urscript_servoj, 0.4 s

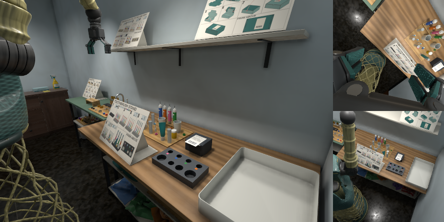R joints 168 7 10 116 -11 -54 15, 609 -186 1369, 0 0 -100, 0 -100 0, 112. Torso joints 812. Base. Camera -321 -873 1335, 91 25 -32, 25 -97 -2
servoj([2.9331, 0.1294, 0.1660, 2.0292, -0.1965, -0.9353, 0.2548])
rq_move(0)
set_torso([0.812])
set_base([0.000, 0.000, 0.0000])

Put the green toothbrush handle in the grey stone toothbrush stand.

servoj([2.9343, 0.1280, 0.1664, 2.0301, -0.1966, -0.9349, 0.2557])
set_base([0.041, -0.004, -0.2247])
